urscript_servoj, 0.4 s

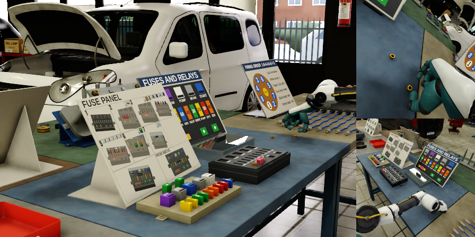R joints 16 56 51 42 -41 17, 402 -759 22, 7 -5 -100, 73 -68 9, 17, tips 17 24 107, 17 70 107, 6 44 74, -10 41 66, -21 39 60. Torso joints 398. Base. Camera 904 1206 457, -1 -98 -19, -100 1 1
servoj([0.2843, 0.9701, 0.8844, 0.7407, -0.7151, 0.2893])
rq_move(209)
set_thumb([0.017, 0.024, 0.107])
set_index([0.017, 0.070, 0.107])
set_middle([0.006, 0.044, 0.074])
set_ring([-0.010, 0.041, 0.066])
set_little([-0.021, 0.039, 0.060])
set_torso([0.398])
set_base([0.000, 0.000, 0.0000])

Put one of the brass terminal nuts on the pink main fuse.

servoj([0.2688, 0.9730, 0.9045, 0.7352, -0.7183, 0.3100])
rq_move(207)
set_thumb([0.017, 0.024, 0.106])
set_index([0.018, 0.070, 0.108])
set_ring([-0.010, 0.041, 0.065])
set_little([-0.021, 0.039, 0.059])
set_base([0.000, 0.000, -0.0002])
